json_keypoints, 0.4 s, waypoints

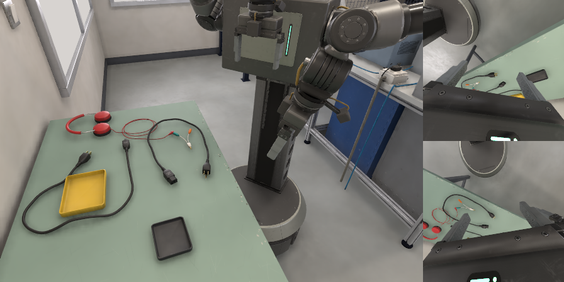R 313 47 316, 0 0 -100, 0 100 0, 110. L 471 203 186, 0 -30 -95, 100 2 0, 110. Base. Camera 1024 349 589, -68 -44 -59, -54 84 0
{"right": {"points": [313.3, 46.7, 436.1, 313.3, -18.2, 316.1, 313.2, 111.8, 316.1]}, "left": {"points": [470.5, 238.7, 300.7, 535.7, 204.4, 185.8, 405.8, 201.6, 186.4]}, "base": [0.0, 0.0, 0.000]}

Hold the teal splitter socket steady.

{"right": {"points": [312.9, 47.0, 436.2, 313.1, -17.9, 316.2, 312.9, 112.1, 316.2]}, "left": {"points": [470.1, 239.1, 300.7, 535.4, 204.7, 186.0, 405.5, 201.9, 186.5]}, "base": [9.7, -0.6, -0.123]}
